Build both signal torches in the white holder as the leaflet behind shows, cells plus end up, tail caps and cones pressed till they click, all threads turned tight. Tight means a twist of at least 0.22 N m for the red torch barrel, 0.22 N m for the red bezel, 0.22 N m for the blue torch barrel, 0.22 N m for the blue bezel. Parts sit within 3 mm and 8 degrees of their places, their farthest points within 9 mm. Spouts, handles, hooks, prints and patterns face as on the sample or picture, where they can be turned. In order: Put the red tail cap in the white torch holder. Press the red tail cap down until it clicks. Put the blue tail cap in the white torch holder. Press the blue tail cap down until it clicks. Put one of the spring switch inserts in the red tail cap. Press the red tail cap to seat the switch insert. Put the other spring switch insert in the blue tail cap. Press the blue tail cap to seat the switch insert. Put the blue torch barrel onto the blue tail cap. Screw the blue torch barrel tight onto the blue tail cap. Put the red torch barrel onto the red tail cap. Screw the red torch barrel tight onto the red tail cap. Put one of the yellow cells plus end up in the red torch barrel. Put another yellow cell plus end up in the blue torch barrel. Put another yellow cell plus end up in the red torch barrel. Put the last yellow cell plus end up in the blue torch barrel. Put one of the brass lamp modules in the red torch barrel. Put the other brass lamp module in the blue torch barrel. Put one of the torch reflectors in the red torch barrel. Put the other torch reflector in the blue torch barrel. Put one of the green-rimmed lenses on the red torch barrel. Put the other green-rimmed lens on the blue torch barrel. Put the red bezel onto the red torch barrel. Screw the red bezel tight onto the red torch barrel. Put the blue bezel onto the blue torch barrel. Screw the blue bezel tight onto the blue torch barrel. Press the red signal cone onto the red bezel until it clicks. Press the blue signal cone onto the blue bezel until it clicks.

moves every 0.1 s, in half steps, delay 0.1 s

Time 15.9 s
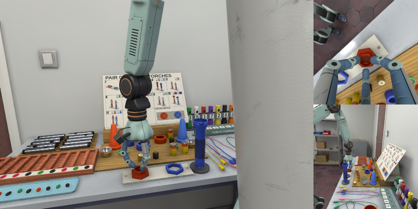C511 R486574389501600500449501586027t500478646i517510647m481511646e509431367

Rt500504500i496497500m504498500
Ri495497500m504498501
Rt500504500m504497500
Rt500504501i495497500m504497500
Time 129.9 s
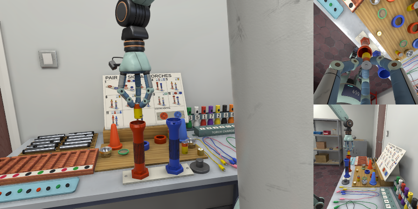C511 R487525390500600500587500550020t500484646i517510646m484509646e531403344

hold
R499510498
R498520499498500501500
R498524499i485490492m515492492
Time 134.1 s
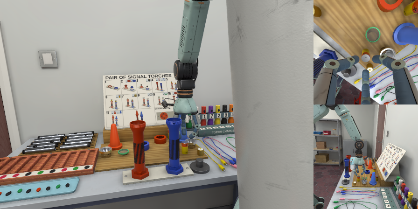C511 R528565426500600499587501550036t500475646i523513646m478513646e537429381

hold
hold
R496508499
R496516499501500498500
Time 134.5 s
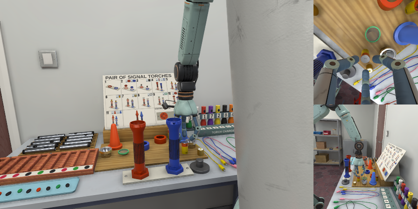C511 R528566426500600499587500550036t500475646i523513646m478513646e537430381

R498520499
R498520501
R500518500
R500514500
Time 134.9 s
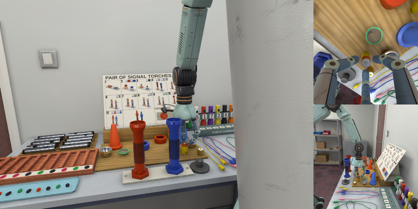C511 R527570426501600500587499550036t500475646i523513646m478513646e536433383

R500508500
hold
hold
Rt500504500i496498500m504498500
hold
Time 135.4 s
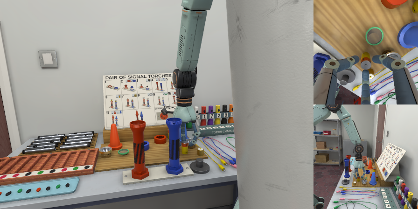C511 R527572426501600500587499550036t500475646i523513646m478513646e536434384

Rt500504500
Rt500504500i496498500m504498500
Rt500504500i496498500m504498500
Rt500504500m504498500
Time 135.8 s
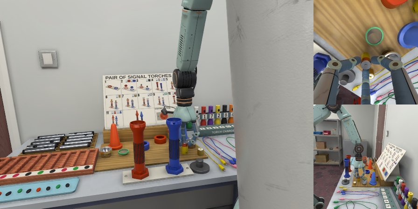C511 R527572426501600500587499550025t500480646i518511646m482510646e536434384

Rt500502500i496498500m500499500
Rt500504498i495497497m505497497
Rt500508496i489493494m512493494
Rt500513494i485491491m517490491
R500498500t500512494m516491491
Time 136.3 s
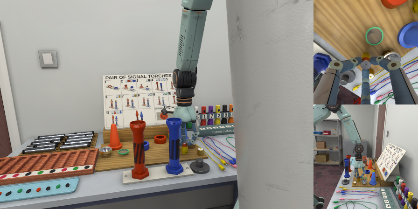C511 R527572426501600500587499550021t500482646i516510646m483509646e536434384

R500488500
R500472500m515492492
R499448496
R497426490
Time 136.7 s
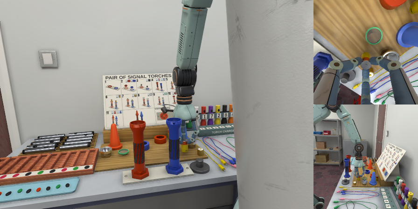C511 R527569426501600500587499550020t500482646i516509646m485509646e536432382

R493414481
R491410475
R487408466
R483412459498500501500
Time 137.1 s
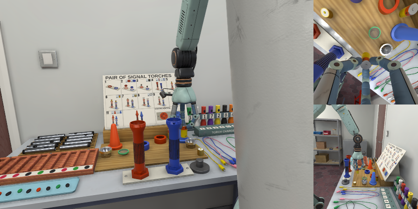C511 R526551423501600500587499550020t500482646i516509646m485509646e538419371

R480416451
R478420444
R474430437
R473440433
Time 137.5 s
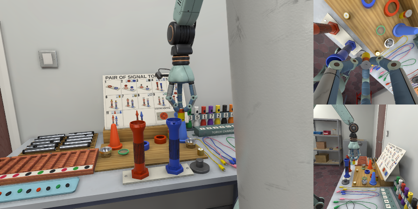C511 R522532412501600500587499550020t500482646i516509646m485509646e540407355

R473456431
R474476437
R483500459
R490516480
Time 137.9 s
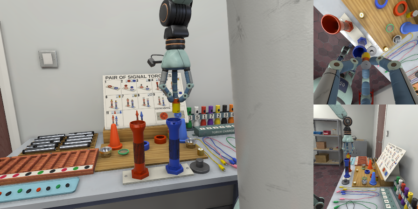C511 R516523398501600500587499550020t500482646i516509646m485509646e542399341

R496516493
hold
hold
hold
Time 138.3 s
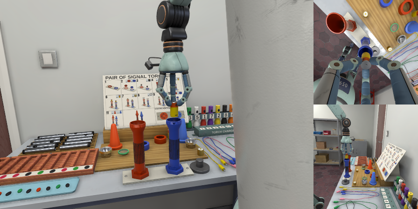C511 R515525395501600500587499550020t500482646i516509646m485509646e541400342

R500510500499500502500
R500520500
R500522500
R498522501
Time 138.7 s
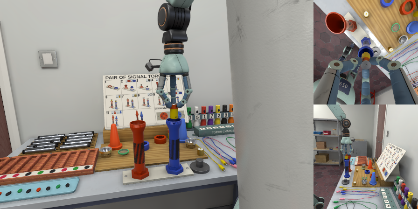C511 R515527395500600499587501550020t500482646i516509646m485509646e541400343

R499526498
R500528500
R500526500
R500520500m514491492
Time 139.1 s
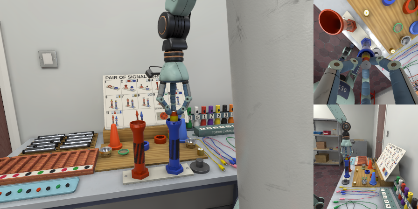C511 R515533395500600499587501550020t500482646i516509646m485509646e539402347

R499510498
R500502500
hold
hold
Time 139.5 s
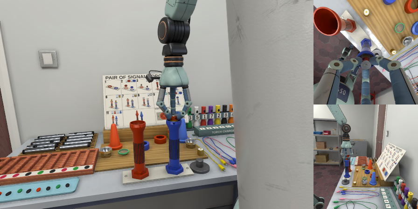C511 R515536395500600499587501550020t500482646i516509646m484509646e538403349

R500500500t500509496i489493494m511493494
Rt500503499i496498499m504498499
Rt500499500i501501500m499501500
Rt500497500i503502500m497502500
Rt500495500i504502500m496502500
hold
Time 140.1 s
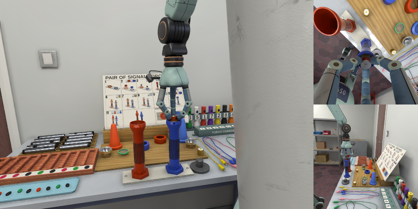C511 R515536395500600499587501550024t500480646i517510646m483510646e538403349

hold
Rt500498500i502501500m498501500
hold
hold
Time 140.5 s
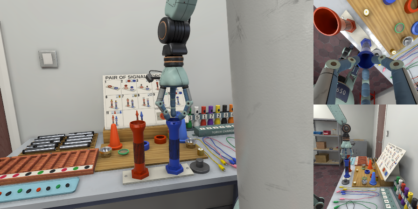C511 R515536395500600499587501550031t500476646i520512646m480512646e538403349

Rt500499500m499501500
hold
Ri501500500
R500498500
R497488505
R492478515500494500500
R477486537501466498500
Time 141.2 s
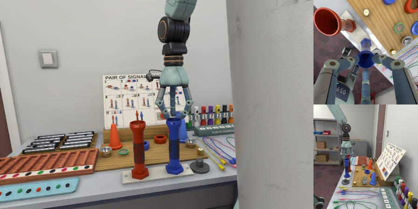C511 R514535395500600499587501550035t500475646i522512646m478513646e538403348

R465502560501436498500
R458516567499414496500
R459524569499402496500
R462526564499400496500
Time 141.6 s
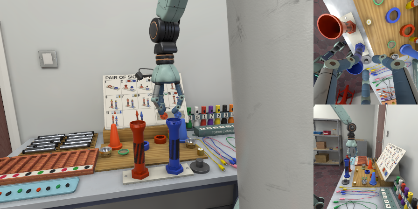C511 R508534406502600499558500581035t500475646i522512646m478513646e534408354

R466526559501400496500
R469526554499398496500
R469528552499398498500
R471528552499400498500
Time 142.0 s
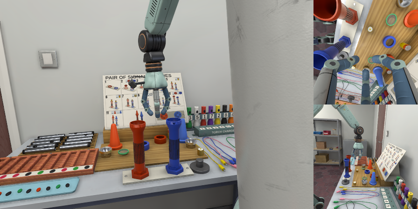C511 R500540420505600500485501599035t500475646i522512646m478513646e527417365

R471528552498398499500
R471528552498398499500
R471530554500398500500
R471532554500398500500
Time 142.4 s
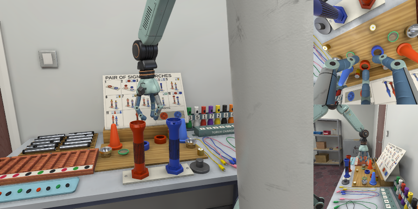C511 R494546431505600502420503560035t500475646i522512646m478513646e523427372

R471532552500398500500
R467536555500396500500
R466540557500398500500
R465546560501402502500
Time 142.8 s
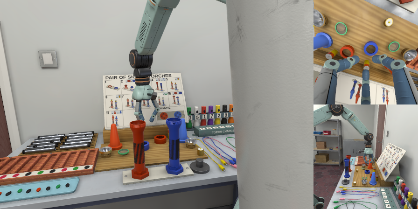C511 R487553443503600504401503487035t500475646i522512646m478513646e519439380

R466548559502412501500
R473542545502440501500
R483534528502470501500
R493518512502490501500
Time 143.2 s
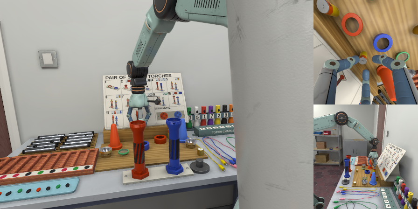C511 R480563455499600504427502431035t500475646i522512646m478513646e515457387

hold
R500498500500500500500
hold
hold
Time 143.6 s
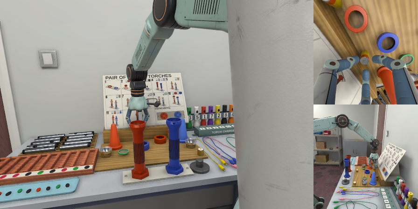C511 R479566457499600504431502428035t500475646i522512646m478513646e515460388

R498512499
R495522497
R497524497
R500518500
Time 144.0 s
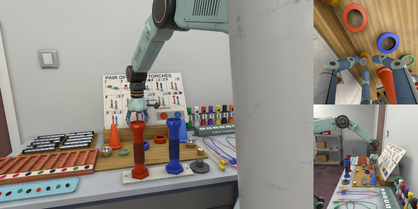C511 R478568456499600504431502428035t500475646i522512646m478513646e515461388

R500516500
R500514500
hold
hold
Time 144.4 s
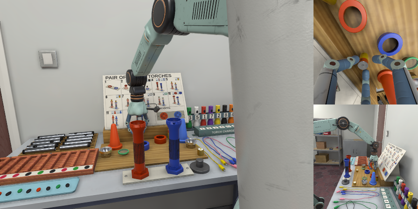C511 R478572456499600504430502428035t500475646i522512646m478513646e514464389

hold
Rt500504500i496498500m504497500
hold
Rt500504500
